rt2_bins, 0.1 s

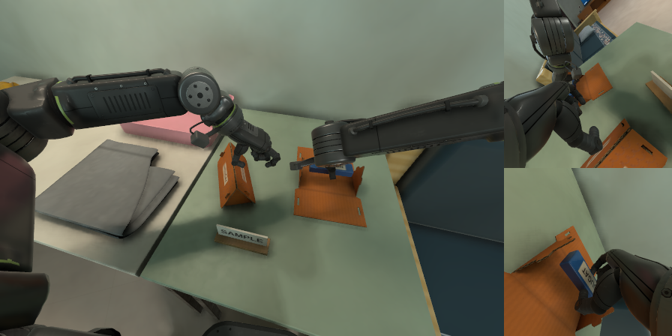R 526 -154 46, 4 -38 -92, 100 -3 6, 17, tips 14 19 91, 14 59 91, 5 38 53, -9 35 47, -18 35 43. L 447 45 106, 0 0 -100, -11 99 -1, 29, tips 13 -11 91, 13 -68 91, 5 -37 63, -8 -34 56, -18 -33 50. Base. Camera 133 11 434, 68 9 -72, 13 -99 0

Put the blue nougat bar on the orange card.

0 128 128 122 128 128 128 249 128 128 128 128 128 128 128 128 128 128 128 128 128 128 128 128 128 128 128 128 128 163 128 128 128 128 128 128 128 128 128 128 128 128 128 128 128 128 128 128
